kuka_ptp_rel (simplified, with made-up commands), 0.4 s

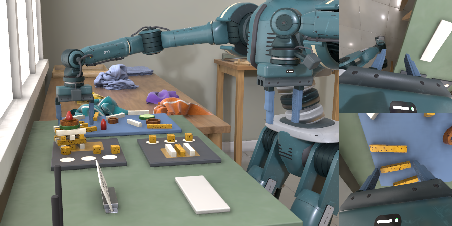R joints 80 41 -88 53 -92 81 -71, 587 -377 35, 0 1 -100, -99 13 0, 92. L joints 111 83 -104 134 -84 93 -54, 309 316 157, 0 0 -100, 97 -25 0, 50. Torso joints 417. Base. Camera 999 1126 382, -44 -87 -20, -89 45 0

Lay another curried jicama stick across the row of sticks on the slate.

R: PTP_REL {A1 -0.41, A2 -0.24, A3 -0.05, A4 -0.40, A5 -0.03, A6 -0.45, A7 -0.15}
